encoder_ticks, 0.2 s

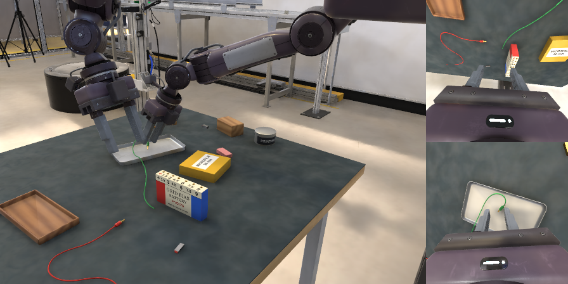R joints 36 -4 -16 36 -22 -45 32, 656 -40 37, 34 27 -90, 11 -96 -24, 32. L joints 88 19 -123 64 -75 31 137, 469 175 157, -42 -3 -91, 7 -100 0, 60. Torso joints 887. Base. Camera -58 555 439, 57 -71 -41, -77 -63 2
2463,1999,1868,2456,1803,1533,2407,32,3044,2260,644,2779,1200,2404,3611,60,887,0,0,2048

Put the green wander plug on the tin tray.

2399,2027,1880,2616,1748,1447,2457,32,3045,2260,645,2781,1200,2403,3612,60,887,0,0,2048
